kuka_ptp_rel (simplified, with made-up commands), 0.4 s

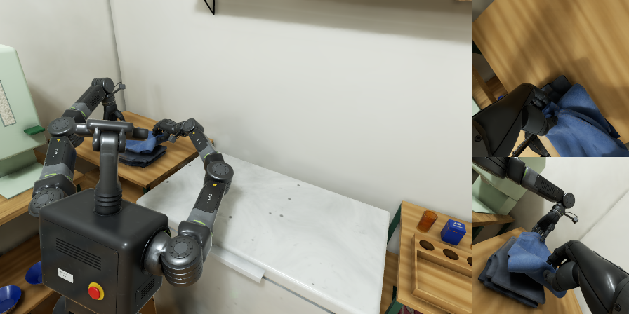R joints 110 -6 -79 44 -46 42 126, 633 247 972, 13 57 -81, 7 81 58, 5, tips 17 41 122, 21 61 125, 4 61 125, -12 56 122, -27 58 109. L joints 127 41 -95 31 101 -109 79, 623 428 972, -2 -73 -68, -7 -68 73, 8, tips 16 -37 123, 22 -61 125, 4 -60 125, -12 -57 122, -28 -58 109. Torso joints 126. Base. Camera -296 -479 1577, 80 29 -52, 38 -92 7

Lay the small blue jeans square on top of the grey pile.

R: PTP_REL {A1 1.13, A2 -4.95, A3 -3.24, A4 -6.18, A5 5.35, A6 -0.51, A7 -3.32}
R: GRIP(0.0)
L: PTP_REL {A1 -0.81, A2 -3.73, A3 -1.22, A4 -12.26, A5 -1.56, A6 -0.64, A7 -9.05}
L: GRIP(0.0)
